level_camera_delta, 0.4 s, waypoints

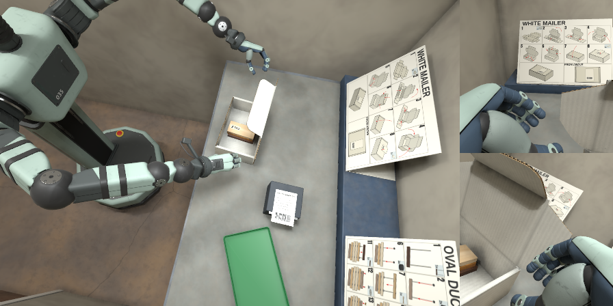R 37 794 311, 27 85 45, 95 -30 -1, 29, tips 13 19 104, 18 60 106, 4 60 105, -11 61 102. L 151 745 649, 29 64 -71, -95 11 -29, 33, tips 13 -16 104, 18 -62 105, 3 -62 105, -10 -62 102. Base. Camera 1744, 5 92 38, 100 -5 0

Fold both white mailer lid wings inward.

R504489481525540504501t500499500i500501500m500501500r500501500 L574508498494496511499t500500500i500500500m500500500r500499500 B500500500
